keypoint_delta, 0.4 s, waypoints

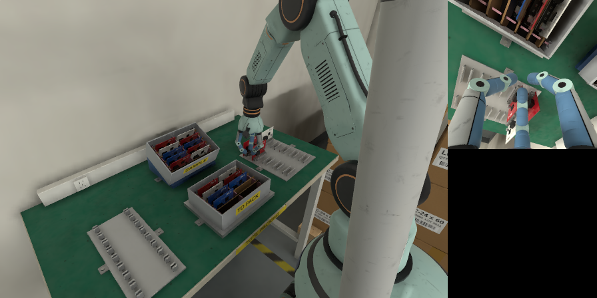R 92 516 788, 0 100 -1, -69 0 72, 19, tips 0 -18 146, 15 9 147, -15 9 147. Base. Camera 627, -1 54 84, 100 1 0

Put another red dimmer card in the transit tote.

R552502607501499501501499501t500500500i500500500m500500500 B500500500
